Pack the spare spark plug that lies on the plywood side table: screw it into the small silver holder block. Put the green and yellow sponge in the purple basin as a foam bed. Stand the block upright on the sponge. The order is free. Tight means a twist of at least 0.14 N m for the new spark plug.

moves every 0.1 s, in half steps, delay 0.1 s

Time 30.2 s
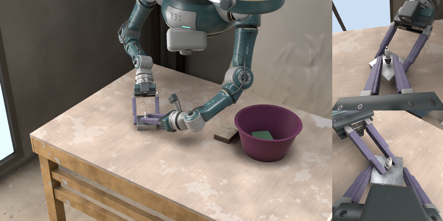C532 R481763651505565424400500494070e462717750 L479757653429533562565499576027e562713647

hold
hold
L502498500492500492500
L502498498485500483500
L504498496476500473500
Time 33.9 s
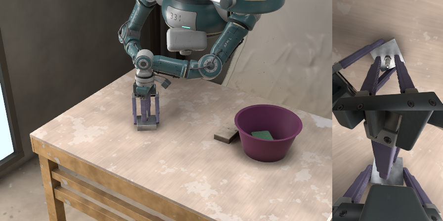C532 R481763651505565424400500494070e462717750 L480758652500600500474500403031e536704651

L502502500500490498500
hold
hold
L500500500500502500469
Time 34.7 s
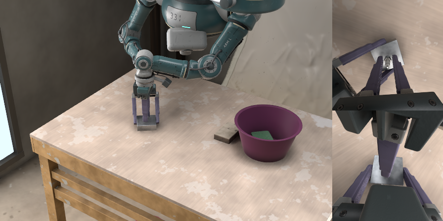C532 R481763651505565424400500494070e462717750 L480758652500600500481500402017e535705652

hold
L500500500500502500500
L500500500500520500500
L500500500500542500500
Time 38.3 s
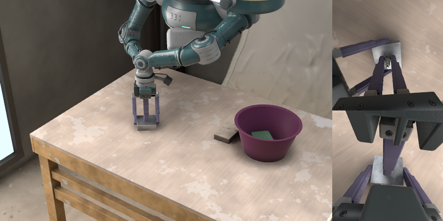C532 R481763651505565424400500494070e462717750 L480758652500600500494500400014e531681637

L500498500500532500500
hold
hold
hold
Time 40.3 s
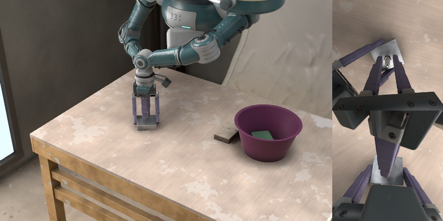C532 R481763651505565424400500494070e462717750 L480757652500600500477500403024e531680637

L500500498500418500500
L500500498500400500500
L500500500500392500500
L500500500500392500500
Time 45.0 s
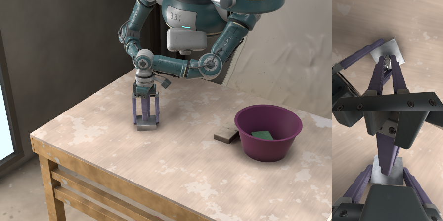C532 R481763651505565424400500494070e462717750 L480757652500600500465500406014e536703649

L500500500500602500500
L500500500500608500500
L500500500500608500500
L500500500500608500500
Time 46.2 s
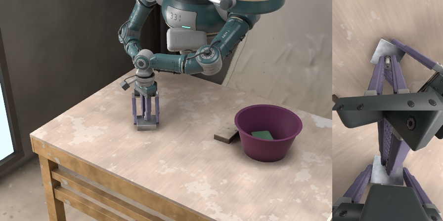C532 R481763651505565424400500494070e462717750 L480758652500600500450500586014e534692640

L498500500500610502500
L500500500500610500500e498492496
L500500500500610500500
L500500500500608500500
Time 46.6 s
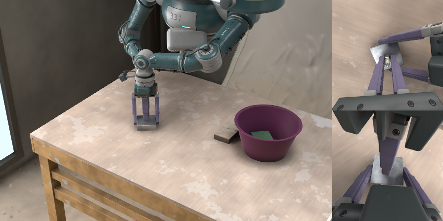C532 R481763651505565424400500494070e462717750 L480758652500600500526500596014e534689639

L500500500500608500500
L500500500500610500500
L500498500502608500500
L500498502500608500500
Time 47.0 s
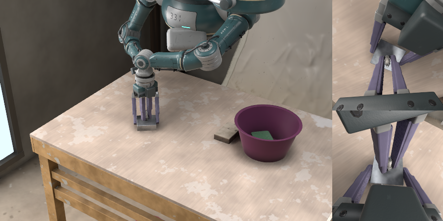C532 R481763651505565424400500494070e462717750 L480758652500600500587500549014e533687638

L500498502500610500500
L500498502500610500500
L498498500500608500500
L498498500500610500500
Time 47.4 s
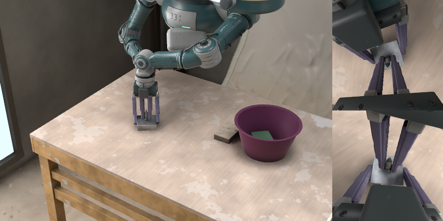C532 R481763651505565424400500494070e462717750 L480758652500600500596500473014e532684637

L498498500500610500500
L500498500500608500500
L500498500500610500500
L500498500500610500500
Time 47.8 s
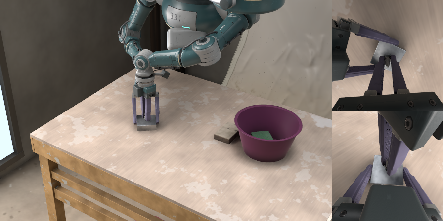C532 R481763651505565424400500494070e462717750 L480758652500600500549500413014e532682637

L500498500500594500500
L500498500500572500500
L500498500500544500500
L500498500500520500500
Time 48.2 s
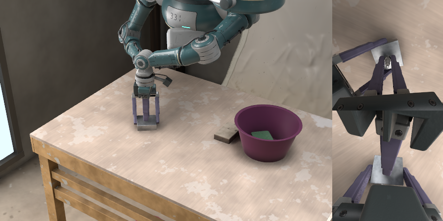C532 R481763651505565424400500494070e462717750 L480758652500600500483500401014e531681637

hold
hold
L500498500500500500510
hold
hold
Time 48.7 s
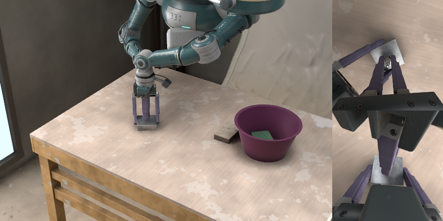C532 R481763651505565424400500494070e462717750 L480758652500600500474500403014e531680637

hold
hold
hold
L500500498500496500500
L500500500500480500500
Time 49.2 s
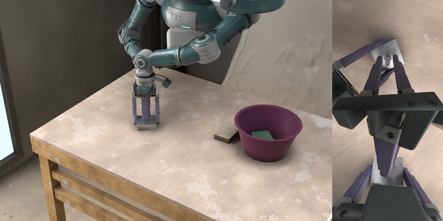C532 R481763651505565424400500494070e462717750 L480757652500600500474500403024e531680637

L500500500500460500500
L500502500500430500500
L500500500500406500500
L500500498500394500500
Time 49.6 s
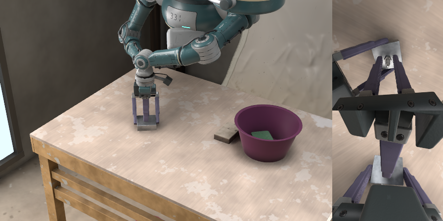C532 R481763651505565424400500494070e462717750 L480757652500600500503500400024e531681637

L500500498500392500500e504514502
L500500500500392500500
L500500500500392500500
L498500500500390500500
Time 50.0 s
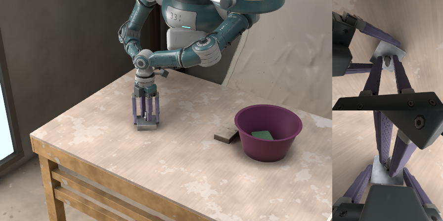C532 R481763651505565424400500494070e462717750 L480757652500600500572500431024e532683637

L500500500500390500500
L500500500500392500500
L500500500500390500500
L500500500500392500500
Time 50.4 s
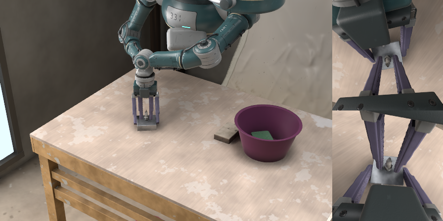C532 R481763651505565424400500494070e462717750 L480757652500600500600500503024e533685638

L500500500500392500500
L500500500500390500500
L500500498500392500500
L500500500500390500500
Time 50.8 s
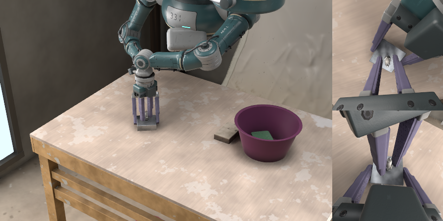C532 R481763651505565424400500494070e462717750 L480757652500600500568500573024e533687638

L500500500500390500500e506520506
L498500500500390500500
L500500500500390500500
L500500500498392500500
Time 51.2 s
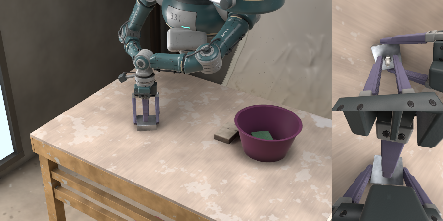C532 R481763651505565424400500494070e462717750 L480757652500600501495499600024e534691640

L500500500498392500500
L500500500500390500500
L500500500500390500500
L500500500500392500500
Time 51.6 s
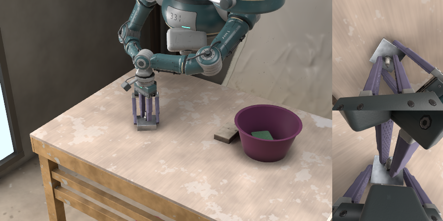C532 R481763651505565424400500494070e462717750 L480757652500600500426500567024e535694641

L500500500500390500500
L500500500500390500500
L500500500500392500500
L500500500500392500500
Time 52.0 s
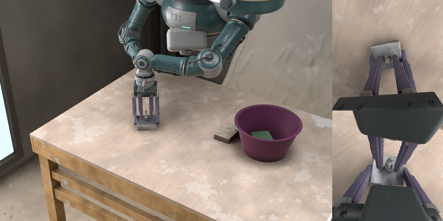C532 R481763651505565424400500494070e462717750 L480757652500600500400500494024e535697643

L500500500500392500500e497522522
L500500500500392498500
L500502500500396498500
L500500500498416500500
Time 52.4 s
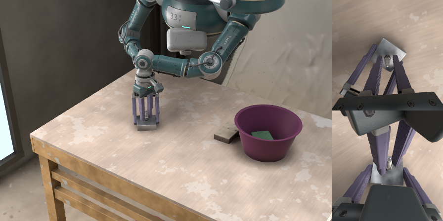C532 R481763651505565424400500494070e462717750 L480757652500600501434500425024e536701647

L500500500498442500500
L500500500500468500500
hold
hold
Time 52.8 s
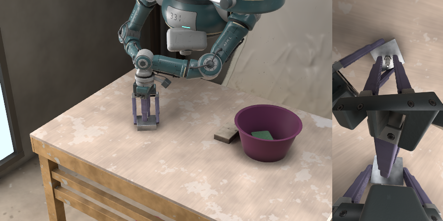C532 R481763651505565424400500494070e462717750 L480757652500600500474500403024e535703649

L500500500500502500476
hold
hold
hold
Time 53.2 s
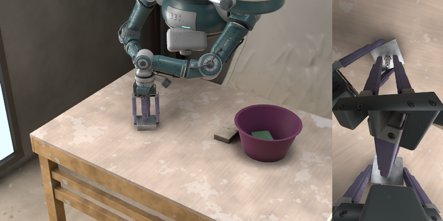C532 R481763651505565424400500494070e462717750 L480757652500600500474500403024e536703649

hold
hold
L500500500500502500500
L500500500500520500500
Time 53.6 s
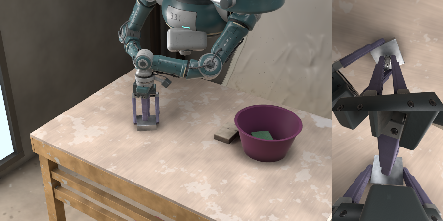C532 R481763651505565424400500494070e462717750 L480757652500600500474500403014e536703649

L500500500500542500500
L500500500500572500500
L500500500500596500500
L500500500500608500500
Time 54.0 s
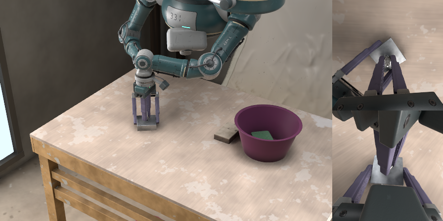C532 R481763651505565424400500494070e462717750 L480757652500600500447500415014e535702648

L500500500500610500500
L500500500500610500500
L500500500500610500500
L500500500500610500500
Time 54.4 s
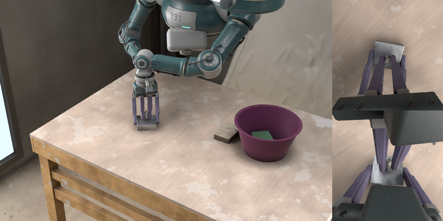C532 R481763651505565424400500494070e462717750 L480757652500600500402500478014e535698644

L498500500500610500500
L498500500500612500500
L498500500500610500500
L500500500500610500500
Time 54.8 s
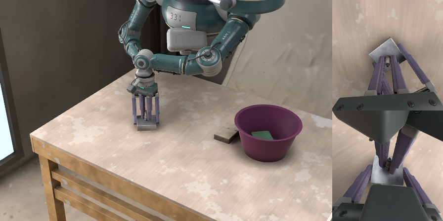C532 R481763651505565424400500494070e462717750 L480758652500600500417500556014e534694641

L500500500500610500500
L498500500500610500500
L498500500502610500500
L498500500500612500500
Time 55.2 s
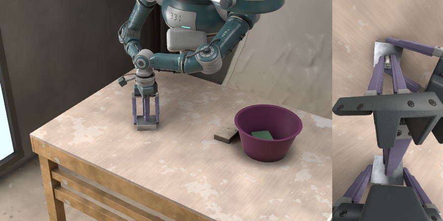C532 R481763651505565424400500494070e462717750 L480758652500600500482500598014e534690640

L498500500500612500500
L498498500500612500500
L500498500500610500500
L500498500502610500500e500496498
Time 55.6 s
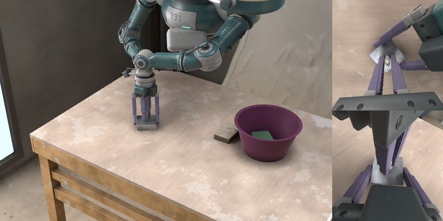C532 R481763651505565424400500494070e462717750 L480758652500600500559500581014e533687638

L500498500502612500500
L498498500500612500500
L498498500500610500500
L498498500500610500500
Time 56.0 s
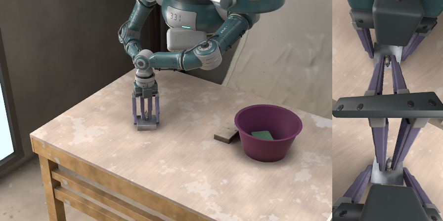C532 R481763651505565424400500494070e462717750 L480758652500600500599500514014e533686638

L500498500500610500500
L500498500500612500500
L500498500500610500500
L500498500500610500500
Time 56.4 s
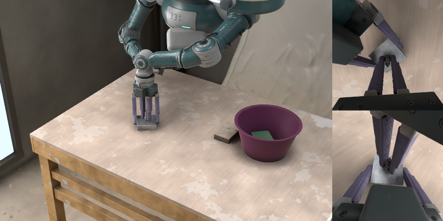C532 R481763651505565424400500494070e462717750 L480758652500600500579500438014e532683637

L500498500500604500500
L500498500500590500500
L500498500500574500500
L500498500500560500500
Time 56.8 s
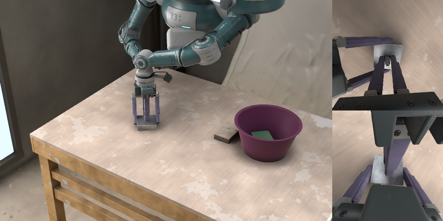C532 R481763651505565424400500494070e462717750 L480758652500600500517500401014e531682637

L500498500500550500500
L500498500500538500500
L500498500500526500500
L500498500500516500500
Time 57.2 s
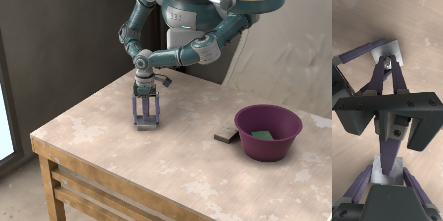C532 R481763651504565424400500494070e462717750 L480758652500600500481500402014e531681637

hold
hold
R500500500500498500510
hold
hold
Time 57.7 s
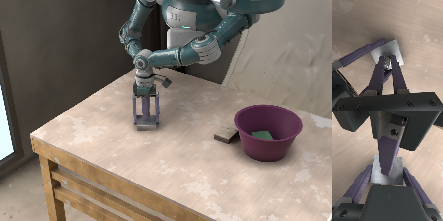C532 R481763651504565424400500495070e462717750 L480758652500600500476500403014e531681637

hold
hold
R502492504
R499484510
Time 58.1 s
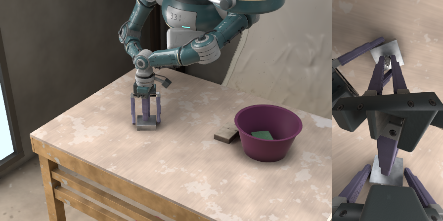C532 R481763651505565424400500494080e462717750 L480758652500600500474500403014e531681637

R499474522
R498466532
R497464544 L498492500
R497470554 L498486500
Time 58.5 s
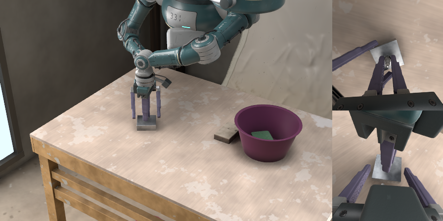C532 R481757656505565424400500494080e460715754 L480758652500600500475500403014e531681637

R497480548 L500476500
R498490534 L502472500
R499496518 L500472498
L500480498
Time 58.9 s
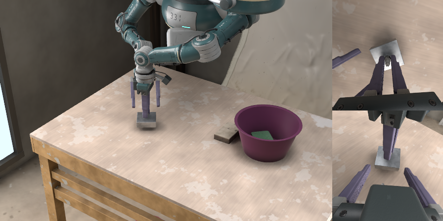C532 R480753665505565424400500494080e458710763 L480754652500600500475500403014e531678636

hold
L498496500
hold
hold
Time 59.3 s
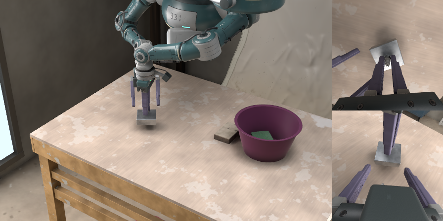C532 R480753666505565424400500494080e458709764 L480751652500600500475500403014e532677635

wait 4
L500500498
hold
hold
hold
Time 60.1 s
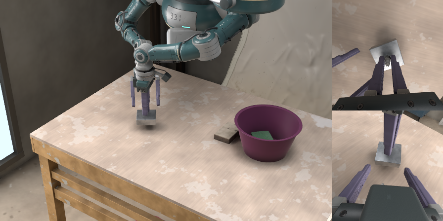C532 R480753666505565424400500494080e458709764 L480752652500600500475500403014e531677636

L516488493500488500500
L537476484502472500500
L562462472504454500500
L580454465504442498500
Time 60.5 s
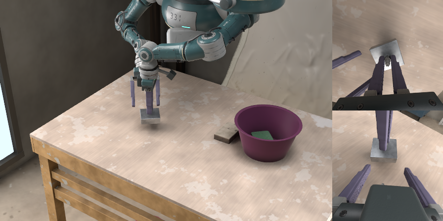C532 R480753666505565424400500494080e458709764 L485748650499600501488501401014e535676632

L590450461504434498500
L590448463504432500500
L592448461504432500500
L590450461504434500500
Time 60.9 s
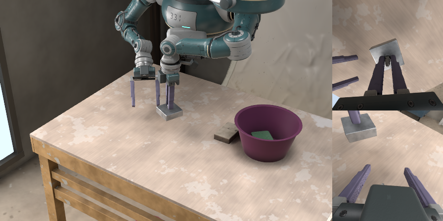C532 R480753666505565424400500494080e457709764 L504738642497600503535504406014e555670623

L590452463504434500500
L592452463502434502500
L592456463502434502500
L590458463502432502500
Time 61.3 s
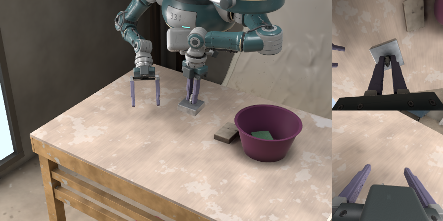C532 R480753666505565424400500494080e457709764 L523728634493600503574507433014e578666621

L590460463502430502500
L592464461502428500500
L594470459502424498500
L594476459502420496500
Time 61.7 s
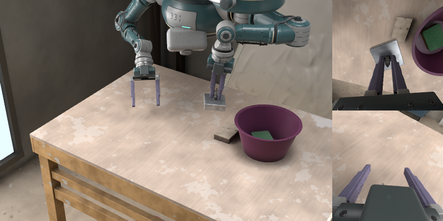C532 R480753666505565424400500494080e457709764 L542720627491600501597509478014e601663630

L592484459502416494500
L592496461503412490500
L588512467505410486500
L584526473505408486500
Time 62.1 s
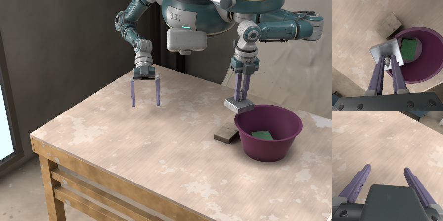C532 R480753666505565424400500494080e457709764 L562718619496600498592504539014e614663641

L575544482503408490500
L567560492502412494500
L554572499500418500500
Re500500502 L544578505498424502500e518508531
